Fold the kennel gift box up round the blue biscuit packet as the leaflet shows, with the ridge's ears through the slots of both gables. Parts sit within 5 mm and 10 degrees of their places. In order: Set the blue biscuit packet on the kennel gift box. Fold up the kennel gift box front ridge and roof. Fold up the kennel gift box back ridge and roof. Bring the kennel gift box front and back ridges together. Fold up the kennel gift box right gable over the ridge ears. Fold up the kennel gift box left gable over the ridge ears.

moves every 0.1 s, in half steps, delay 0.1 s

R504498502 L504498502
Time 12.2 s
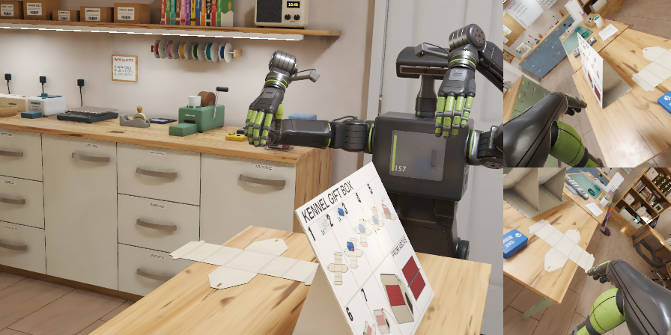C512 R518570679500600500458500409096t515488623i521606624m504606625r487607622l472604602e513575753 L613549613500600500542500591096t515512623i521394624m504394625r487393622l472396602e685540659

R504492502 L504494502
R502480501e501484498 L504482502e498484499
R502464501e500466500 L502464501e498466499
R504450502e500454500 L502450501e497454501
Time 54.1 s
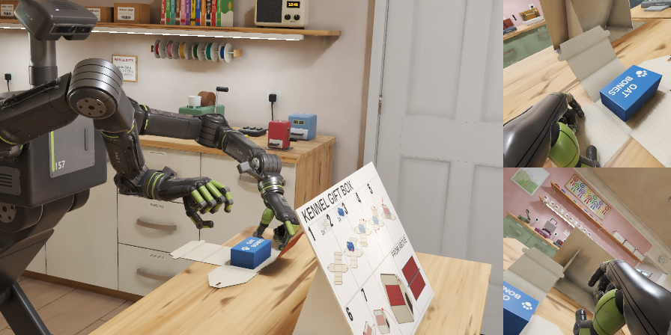C512 R489597582563572471566431471040t518514618i516586616m505550592r490540578l479537564e431526550 L518628625473593474428499570031t515485608i516421608m506456574r490460566l479461559e475572720

Rt495461487i505534491m499571506r495584519l490581521
R498498499t497481487i503518492r500562496l491575492
Rt500492492r502522493l496540482
Rr502509494l500512489
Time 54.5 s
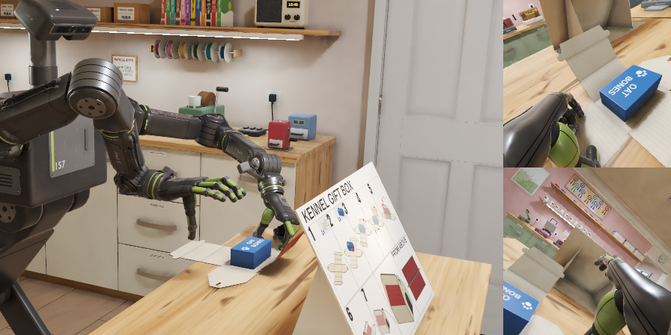C512 R489597582563572471566431471096t514465608i521629607m503629609r486626608l469620589e431526550 L518628625473593474428499570031t515485608i516421608m506456574r490460566l479461559e475572720

R494502511501500503500t501504504i500491507m501491507r501493506l503490509
R480512542506500514500t501512509i500488510m501488510r500490508
R465520570510500524500t500512509i500488509m500488509l502488510
R458524582511500526500t500511507i500488508m500488508r500489508l501489508e522524532
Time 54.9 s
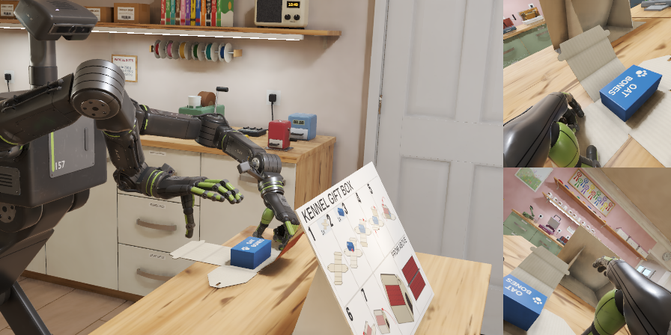C512 R485600591556579475572438468096t515473614i521619616m504619618r487618614l472609599e433527554 L518628625473593474428499570031t515485608i516421608m506456574r490460566l479461559e475572720

R460524583512500524500i500488508m500488508r500490507l500487508e526554519
R461526581512500524500t500504503i500490507m500488506r500489506e529582504 Li499501500
R461530572510500524500t500503502i500488505m500488503r500487503e528598508
R463538553508500520500t500505503i500486503m500487501r500487501l501493503e520598509
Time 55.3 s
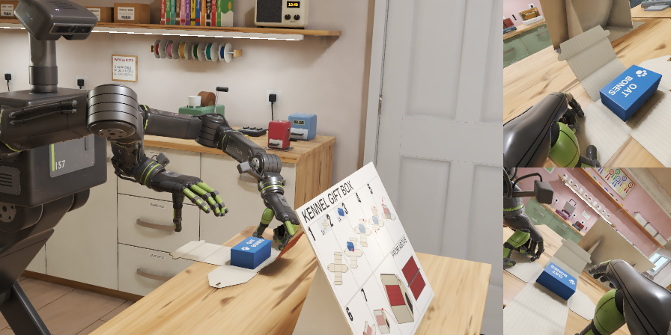C512 R477605607543588481581453464096t515480619i521608623m504607625r487607621l472597606e438538556 L518628625473593474428499570031t515485608i516421608m506456574r490460566l479461559e475572720

R464546538506498514500t500508504m500487500r500488500l501498501e512598507
R467550523504498509500t500512504i500487500m500488500r500489500l500497501e505594503 Le498510499
R473552513504500505500t500512503i500496500m500495500r500495500l500498501e498590504
R484548505t500511502i500496500m500496500r500496500e494574499
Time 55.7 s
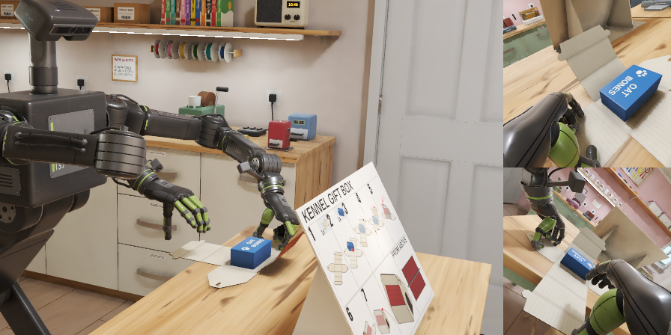C512 R468617615533593485585463462084t515492624i521591625m504591625r487591622l472593608e441563558 L518628625473593474428498570031t515485608i516421608m506456574r490460566l479461559e475572720

R493546501500500500500t500511501i500498500r500498500e492562498
R499538497t500507500e488556496
R507530495t500505500e487548491 L495518502
R523514487499500497500t500504500e490524485
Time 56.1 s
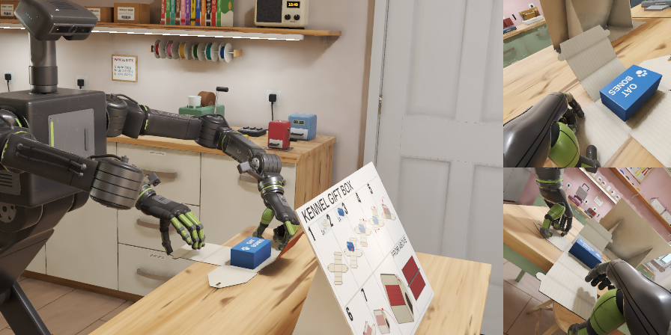C512 R468625615533593485585463462072t515502624i521589625m504589625r487589622l472591608e438575557 L518628625473593474428498570031t516485608i516422608m506456574r490460566l479461559e475572720

R528496486t500505500i500497500m500498500e500486484 Li499500501
R522470489t500501500i500499500m500499500e507456495
R512450495m499500500e511438497
R513444493502500501500i500502500m500502500r500501500e508430498
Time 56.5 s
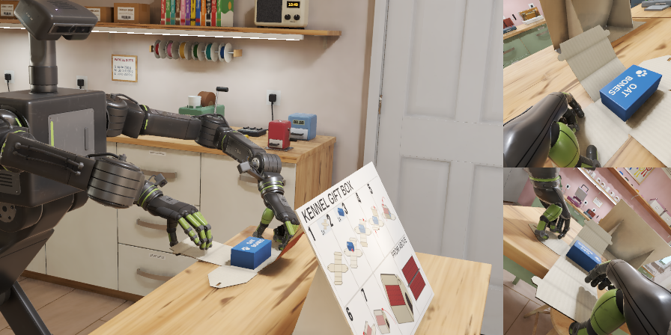C512 R473622613534593484585462463070t515503624i521587625m504588625r487589622l472591608e438572555 L518628625473593474428499570031t516485608i516422608m506456574r490460566l479461559e475572720

R518446492503500504500t500497500i500506500m500506500r500505500l500504498e505426496
R524448488502500505500t500496500i500507500m500507500r500507500l500505498e500420491 Le497510501
R528450486503500506500t501494500i500508500m500508500r500508500l500507497e494422486
R534450482503500506500t501494500i500507500m500506500r500506500l499507497e489440478
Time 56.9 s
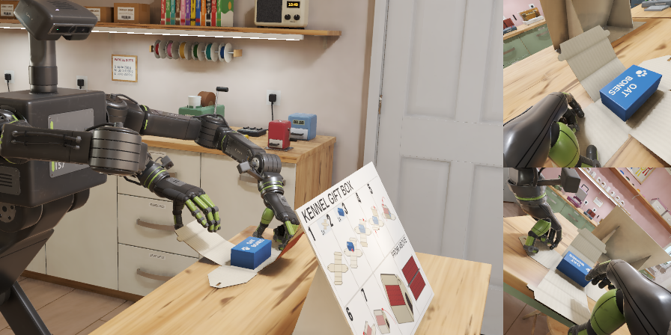C512 R477611611532594485586465463081t514498624i521594625m504594625r487595622l473594608e439556553 L518628625473593474428499570031t516485608i516422608m506456574r490460566l479461559e475573720

R540454480503500506500t501494500i500507500m500507500r500507500l499507497 Lt497501501i499499500
R545460479504502509500t501495500i500505500m500506500r500506500
R551464477504502509500t501495499i500506499m500508500r500507500l500505497
R554470475505500507500r500505499l500505497
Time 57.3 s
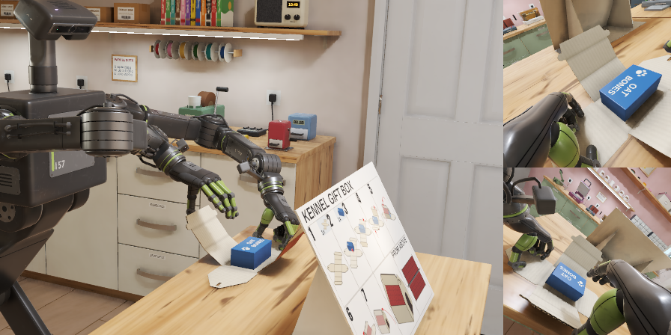C512 R485601608525596488588472461096t514486622i521603625m504602625r487603622l472600604e437546549 L518628625473593474428499570031t516485607i516421608m506456574r490460566l479461559e475573720

R553478474503500506500t502495498i500507497m500507498r500507497l501505497
R554482475503500506500t503497498 L495518502
R554486475504500509500t502495497i500512494m500507496r500508496l500506496
R555492473506500510500t502495496 Li499499501
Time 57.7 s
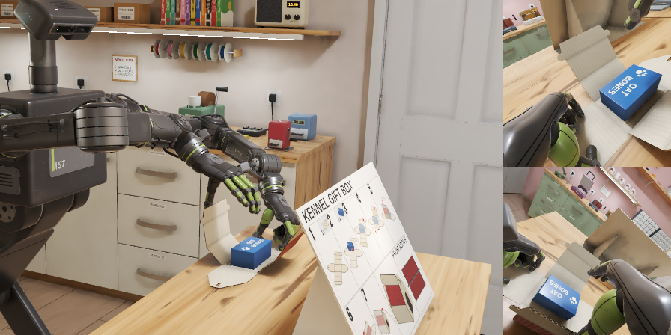C512 R498597602518598491590480460096t516479619i521607624m504610623r487611619l473606601e435544545 L518628625473593474428499570031t516485607i516421608m506456574r490460566l479461559e475573720

R555496473506500510500t503498498i500508495m500505497r500505497l500505497
R555504473505500512500t500497496i501509494m500505496r500505497l499508493
R552508475505500512500t498494495i500507494m500508494r500508495l500508494
R548510478504500509500t498494495l499508494
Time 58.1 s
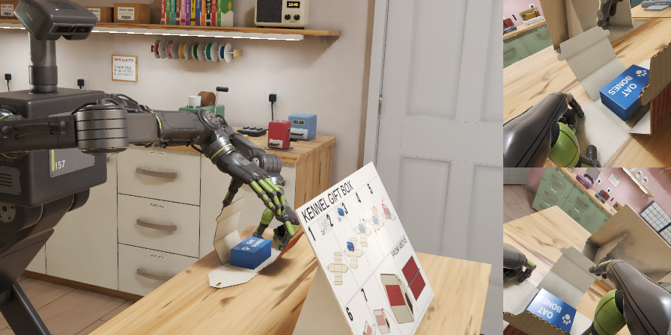C512 R510597596509600495591490460096t516473614i521616620m504617618r487619615l472613595e436545547 L518628625473593474428499570031t516485607i516421608m506456574r490460566l479461559e475573720

R540510480503498506500t499495496i500508493m500507495r500506495l499507494
R532508483504494505500t500495496i500508493m500505496r500505496l498506494
R523504487504490505500t500492493i500511491m500508493r500508493l497508491
R514502491503492506500t500492492l498506493
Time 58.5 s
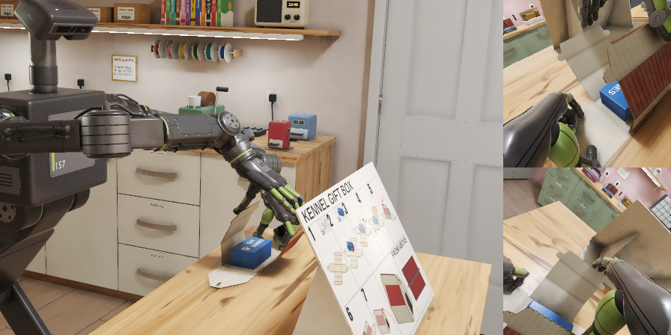C512 R517599594504600498593495462096t516467609i521624612m504624613r487625610l471620589e437547548 L518628625473593474428499570031t516485607i516421608m506456574r490460566l479461559e475573720

R509500496504498509500t499494493
R508504498504500514500t498497496
R507510495505500516500 Li499498502
R502516496506500514500t499497497
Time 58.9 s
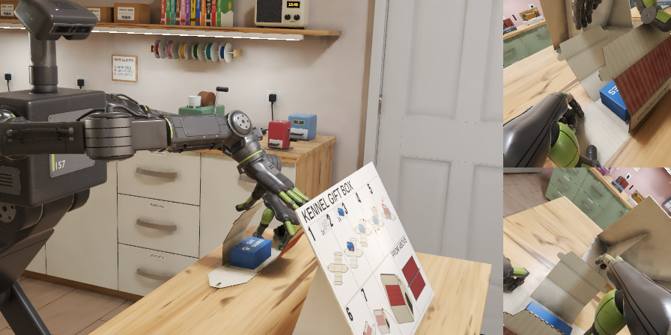C512 R519600593494600501593506465096t515463605i521630607m504630608r487631605l469625583e438549551 L518628625473593474428499570031t516485607i516421608m506456574r490460566l479461559e475573720

R496514498504500509500t500499500i500491507m500492507r500491507l502493508
R490504502499500497500t501500501i500488510m500488510r500487510l503490511
R481494506495500488500t501501501i500488509m500488509r500487510l502490511
R475490509494498486500i500488509m500488509r500488508l501489509
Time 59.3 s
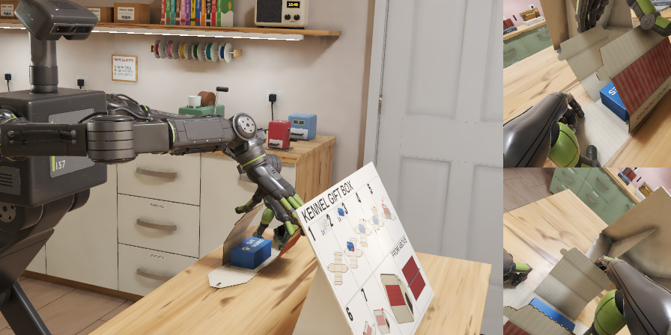C512 R518602593492600502593508465096t515463605i521622614m504622616r487621612l471618592e438550551 L518628625473593474428499570031t516485607i516422608m506456574r490460566l479461559e475573720

R469492511496498486500i500502499m500488508r500488507l500489509
R468494513498498492500m500489507r500488506l500490507
R468496513499498497500m500487504r500489503l500490506
R471498512500498500500m500487501r500489501l501491505
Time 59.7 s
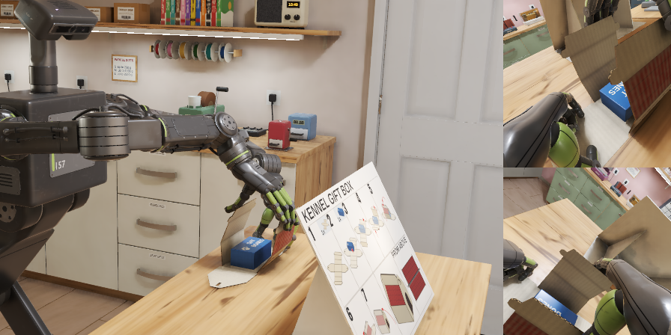C512 R512600596501600499594499466096t515463605i521621615m504608625r487607621l471605602e436548547 L518628625473593474428499570031t516485607i516422608m506456574r490460566l479461559e475573720

R471498512500498500500m500488500r500487500
R474496511m500489500r500487500l500506497 Li499497501
R478496507501498503500t500508506i500492504m501500500r500507500l500507496
R484494505t500519513i500484507m500497501l500505498
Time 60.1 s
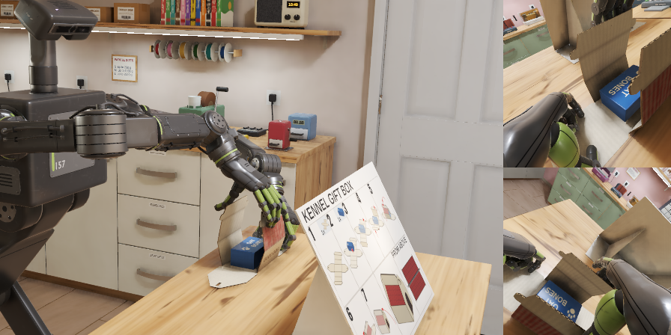C512 R506600598501600499594499467096t515464606i521622614m504594625r487592621l472602603e435547545 L518628625473593473428499570031t516485607i516422608m506456574r490460566l479461559e475573720

R487494502t501532517i500476508m500493500l500499500
R493494501t501533513i500480506m500490500
Rt502533507i500478506m500484498r500496500l500497502
Rt501535503i499474505m500478496r500483500l500496502
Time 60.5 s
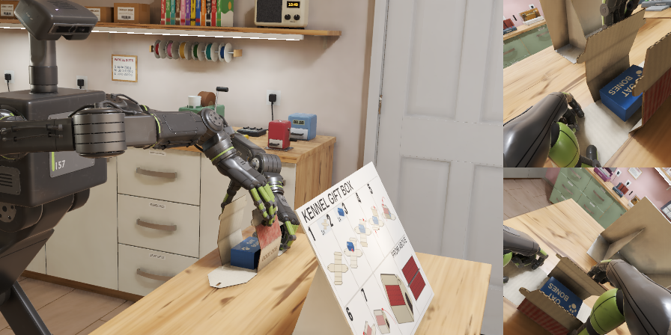C512 R504599599500600500595500468082t516496624i521598623m504588626r487605621l473601604e435546544 L518628625473593474428499570031t516485607i516421608m506456574r490460566l479461559e475573720

Rt501536498i499477503m500479496r500480500
Rt500534496i500476497m501477496r500480500l500498501
Rt501528490i500477493m501476496r500479500
Rt502526487i500473491m501468495r500472500
